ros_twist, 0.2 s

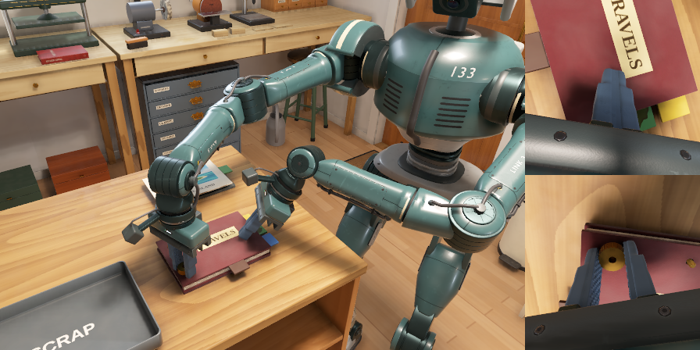R 630 -205 39, 0 0 -100, 9 -100 0, 23. L 482 -183 41, 42 -39 -82, -69 -72 0, 0. Base. Camera 956 269 617, -63 -54 -55, -66 75 1

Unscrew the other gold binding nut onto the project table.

right_twist: {linear: {x: 0.000, y: 0.000, z: 0.000}, angular: {x: 0.00, y: 0.00, z: 0.00}}
right_gripper: {position: 0.013}
left_twist: {linear: {x: 0.000, y: 0.000, z: 0.000}, angular: {x: 0.00, y: 0.00, z: 0.00}}
left_gripper: {position: 0.000}
cmd_vel: {linear: {x: 0.000, y: 0.000}, angular: {z: 0.00}}
